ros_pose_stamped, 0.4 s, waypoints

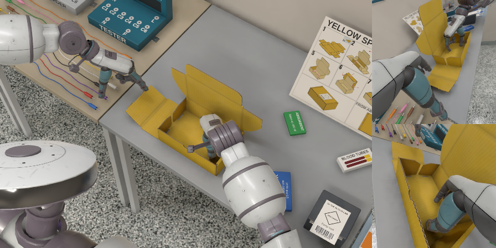R 685 -26 23, 1 0 -100, 72 69 1, 37, tips 21 19 153, 21 98 154, 9 54 92. L 642 287 109, -9 -18 -98, -70 71 -7, 85, tips 22 14 152, 21 -130 153, 9 -54 93. Base. Camera -56 -478 1483, 44 32 -84, 59 -81 0
right_pose: {position: {x: 0.6845, y: -0.0265, z: 0.0228}, orientation: {x: 0.392, y: 0.920, z: 0.003, w: 0.003}}
right_gripper: {position: 0.0365}
right_thumb: {thumb_x: 0.0210, thumb_y: 0.0191, thumb_z: 0.1527}
right_index: {index_x: 0.0211, index_y: 0.0976, index_z: 0.1544}
right_middle: {middle_x: 0.0088, middle_y: 0.0544, middle_z: 0.0916}
left_pose: {position: {x: 0.6420, y: 0.2868, z: 0.1087}, orientation: {x: 0.375, y: -0.922, z: 0.066, w: 0.074}}
left_gripper: {position: 0.0852}
left_thumb: {thumb_x: 0.0215, thumb_y: 0.0137, thumb_z: 0.1518}
left_index: {index_x: 0.0214, index_y: -0.1296, index_z: 0.1526}
left_middle: {middle_x: 0.0087, middle_y: -0.0542, middle_z: 0.0928}
base: {forward: 0.0000, left: 0.0000, turn_left: 0.000}

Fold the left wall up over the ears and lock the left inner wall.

right_pose: {position: {x: 0.6835, y: -0.0285, z: 0.0026}, orientation: {x: 0.392, y: 0.920, z: -0.002, w: 0.001}}
right_gripper: {position: 0.0422}
right_thumb: {thumb_x: 0.0211, thumb_y: 0.0151, thumb_z: 0.1527}
right_index: {index_x: 0.0212, index_y: 0.1006, index_z: 0.1544}
right_middle: {middle_x: 0.0088, middle_y: 0.0544, middle_z: 0.0918}
left_pose: {position: {x: 0.6397, y: 0.3140, z: 0.0800}, orientation: {x: 0.501, y: -0.852, z: 0.030, w: 0.150}}
left_gripper: {position: 0.0637}
left_thumb: {thumb_x: 0.0216, thumb_y: -0.0012, thumb_z: 0.1533}
left_index: {index_x: 0.0214, index_y: -0.1122, index_z: 0.1543}
left_middle: {middle_x: 0.0087, middle_y: -0.0549, middle_z: 0.0929}
